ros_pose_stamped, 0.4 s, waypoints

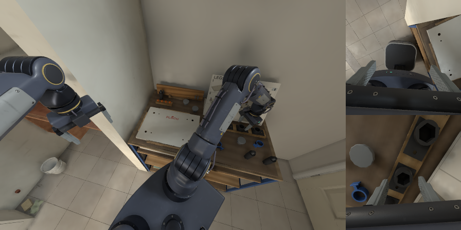R -28 -687 79, 0 0 -100, 87 -50 0, 60. L 377 -15 366, 0 0 -100, 0 -100 0, 110. Base. Head -46 52. Camera 23 -57 726, 42 -44 -79, -73 -69 0
right_pose: {position: {x: -0.0284, y: -0.6867, z: 0.0793}, orientation: {x: -0.866, y: -0.499, z: 0.002, w: 0.001}}
right_gripper: {position: 0.0598}
left_pose: {position: {x: 0.3769, y: -0.0151, z: 0.3660}, orientation: {x: -1.000, y: 0.000, z: 0.001, w: 0.001}}
left_gripper: {position: 0.1100}
base: {forward: 0.0000, left: 0.0000, turn_left: 0.000}
head: {pan: -0.811, tilt: 0.909}

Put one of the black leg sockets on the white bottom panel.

right_pose: {position: {x: -0.0279, y: -0.6868, z: 0.0514}, orientation: {x: -0.867, y: -0.499, z: 0.002, w: 0.000}}
left_pose: {position: {x: 0.3767, y: -0.0151, z: 0.3660}, orientation: {x: -1.000, y: 0.000, z: 0.000, w: 0.000}}
base: {forward: 0.0000, left: 0.0000, turn_left: 0.001}
head: {pan: -0.810, tilt: 0.908}
